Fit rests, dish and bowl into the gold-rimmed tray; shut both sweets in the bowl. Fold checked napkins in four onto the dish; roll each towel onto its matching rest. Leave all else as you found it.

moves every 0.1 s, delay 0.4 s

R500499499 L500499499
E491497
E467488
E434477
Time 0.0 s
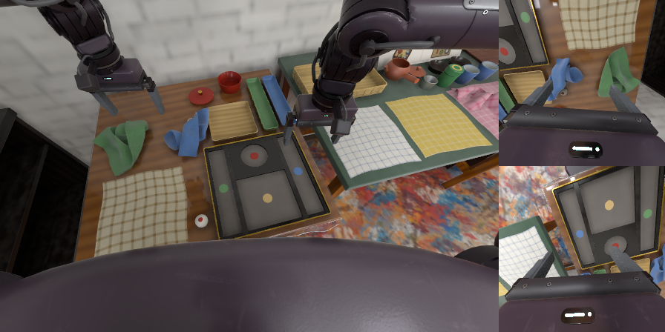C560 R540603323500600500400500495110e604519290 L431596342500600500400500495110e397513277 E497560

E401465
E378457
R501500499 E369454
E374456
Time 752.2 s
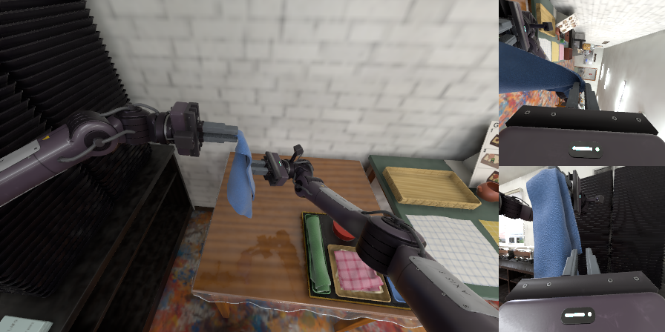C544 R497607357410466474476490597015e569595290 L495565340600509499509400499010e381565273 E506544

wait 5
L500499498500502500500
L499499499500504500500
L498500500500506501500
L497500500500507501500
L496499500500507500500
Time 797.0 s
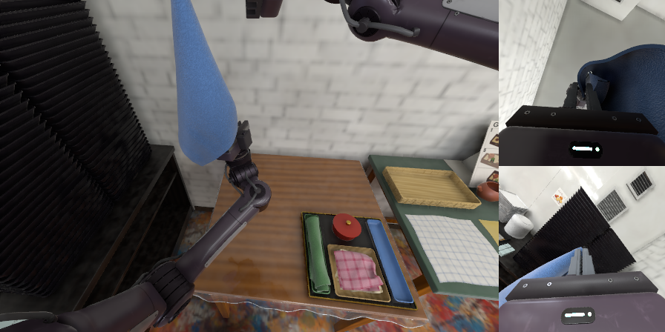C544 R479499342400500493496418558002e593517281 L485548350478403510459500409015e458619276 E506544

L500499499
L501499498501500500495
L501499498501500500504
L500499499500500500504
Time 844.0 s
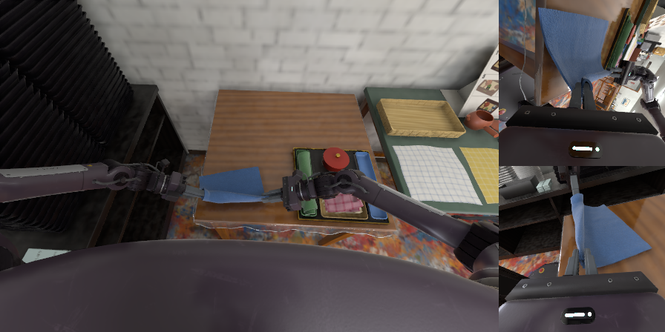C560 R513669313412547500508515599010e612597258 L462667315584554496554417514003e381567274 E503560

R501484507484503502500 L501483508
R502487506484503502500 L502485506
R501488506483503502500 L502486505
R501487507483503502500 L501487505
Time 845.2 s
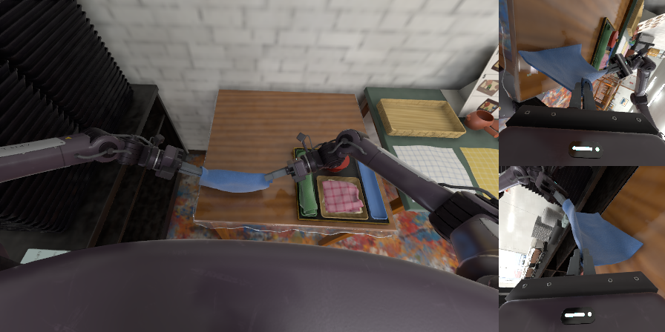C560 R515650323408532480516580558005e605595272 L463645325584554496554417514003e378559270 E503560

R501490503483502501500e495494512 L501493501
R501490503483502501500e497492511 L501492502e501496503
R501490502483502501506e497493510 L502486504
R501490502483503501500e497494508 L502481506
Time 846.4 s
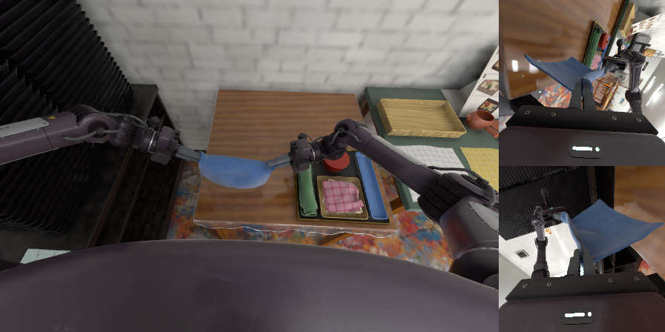C560 R516638328404509475513597482005e601592280 L464632331584554496554417514003e378554270 E503560

R502495500483503501500e500504497 L502490502
R502495500483503501500e501505495 L501495501499499501500
R501495500483503501500e499506495 L501497500
R501496500483503501500
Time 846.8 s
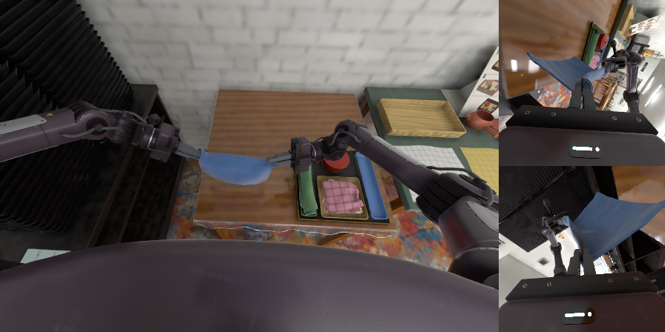C560 R516635329403501477511589457005e600592280 L465629332584554496554417515003e378554270 E503560

R501496500483503501500 L501498500
R501496500484502501500 L501498500499500500500
R501496500487501502500 L500497500
R501497500491501501500e501500499
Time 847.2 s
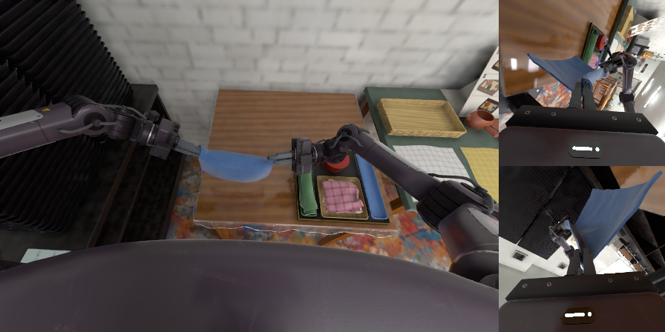C560 R516634330402494482508575435005e601595277 L465627333584555496555418517003e378553270 E503560

L500499499500499500500
R501499498499500500500
hold
hold
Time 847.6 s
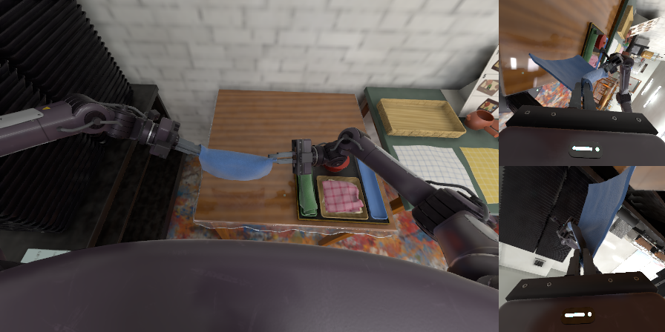C560 R517632330402489486505559419005e600598274 L465627333584555495554418517003e378553270 E503560

hold
hold
hold
hold
R500499499497501500500 L501499499496498499500
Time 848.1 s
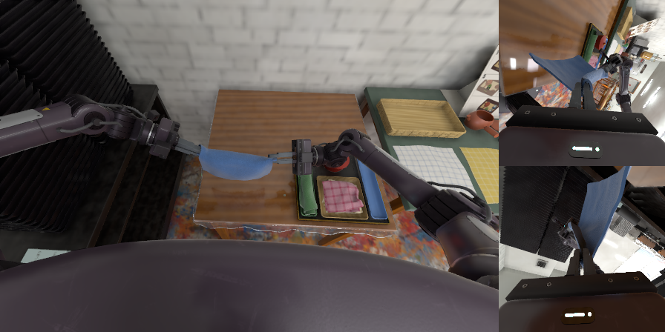C560 R517632330401489487505557418005e601598274 L465627333584555496554418518003e378553270 E503560

R501499499493501500500 L500499499492495499500
R501499499491502500500 L500500499489493499500
R500499499489502499500 L500501500486492498500
R501498499488502499500 L501501500485491497500
R501498500488502500500 L500500500485491497500
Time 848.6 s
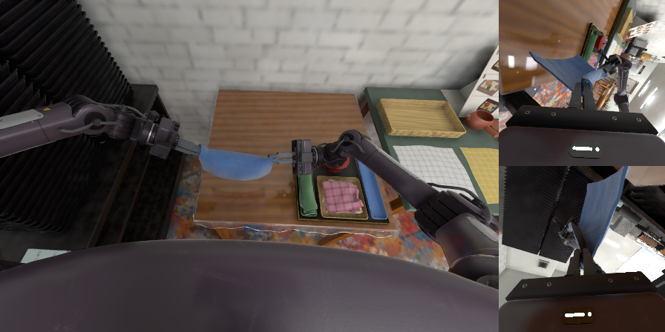C560 R517632330401489488504555416005e601598273 L465627333584554496553418522003e378553270 E503560

R501499499488502501500 L500500500485491498500
R500499499487502501500 L500501499485491498500
R501499500487502500500 L500500499485492498500
R501499499488502501500 L500500500484492498500
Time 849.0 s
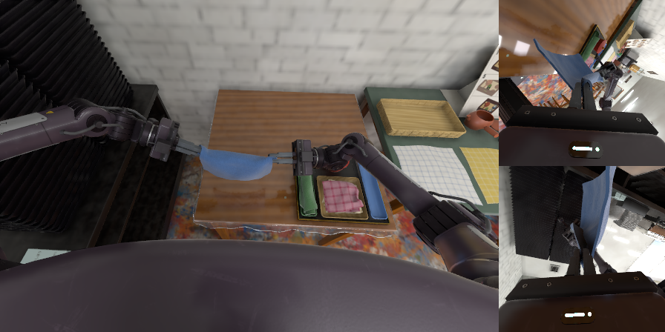C560 R517632331401488493502540408005e601601269 L465627333587550495546424545003e378555270 E503560

R501499499488502501500 L500501500484492498500
R500500500487502500500 L500501499484492498500
R500500500487502499500 L500501499484492498500
R501500499487503500500 L500501500484492499500
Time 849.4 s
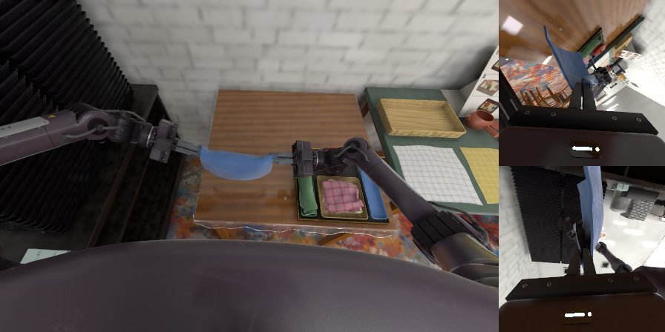C560 R517632331401486498499522402005e600605265 L465628334589546495537436567003e378557270 E503560

R501500499487503500500 L500502499484493499500
R501501499487502500500 L501501499484493499500
R501501499487502500500 L500501500484493499500
R500500500487503501500 L500502500484493499500
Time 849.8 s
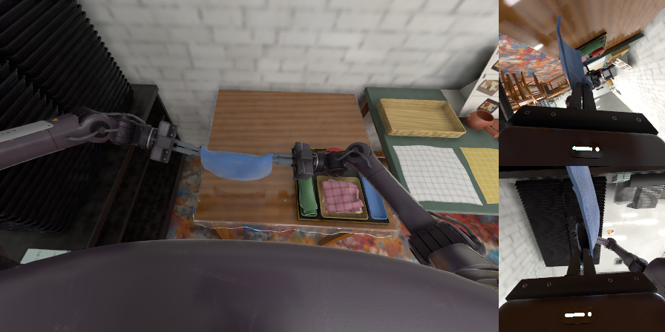C560 R517632331401487504496502400005e599608260 L465629334591542495526454585003e378559270 E503560

R500500499487503501500 L500502499484493499500
R500501499487502501500 L500501499483493499500
R501502499487502501500 L500501500483493499500
R501502500486503501500 L500504500484493499500e502502504
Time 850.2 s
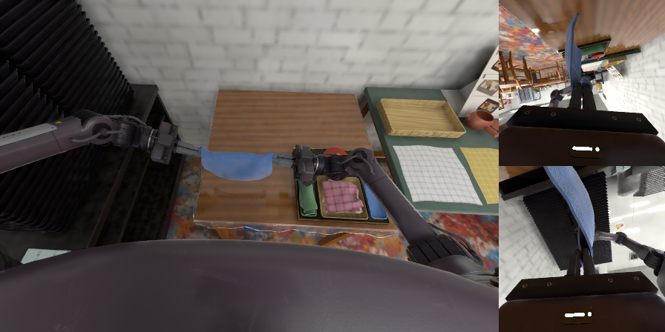C560 R517633331401488510492482402005e597611255 L465630334592539495515476596003e378560270 E503560

R500503500486503500500 L500504500484494499500
R500503500486502500500 L500504500484494500500
R501503500486502500500 L500505499483494500500
R500503499487503500500 L500505500483494500500
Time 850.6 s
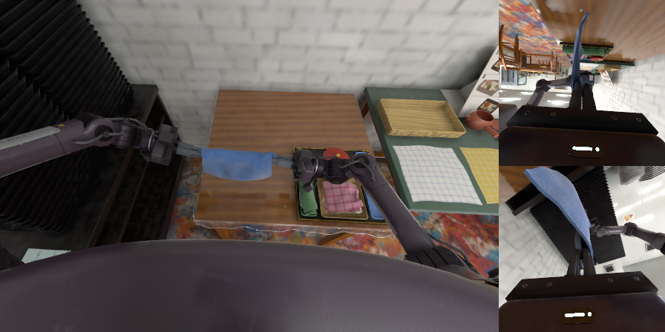C560 R517634332402489516489463408005e596613250 L465631334593536495505501600003e379562270 E503560

R500503500487503500500 L500506500483494500500
R500504500486503500500 L500505500484494500500
R501504500486503501500 L500505500484494500500
R500504500487503501500 L500505500483494500500
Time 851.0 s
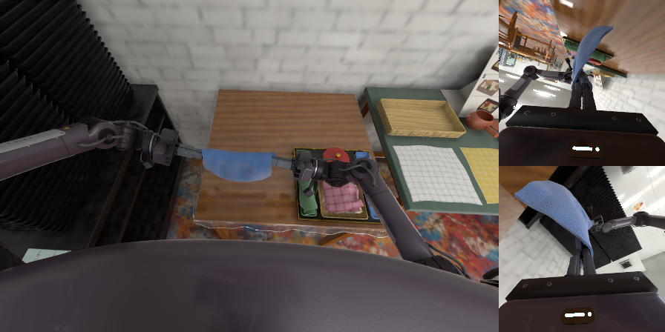C560 R516635332403494522486444418005e594616246 L465633335594534495496526596003e380564272 E503560

R500504501486503501500 L500506500483494501500
R500505500486503500500 L500506500484494501500
R501503499491502500500 L501503499491496500500
L501501499497499500500
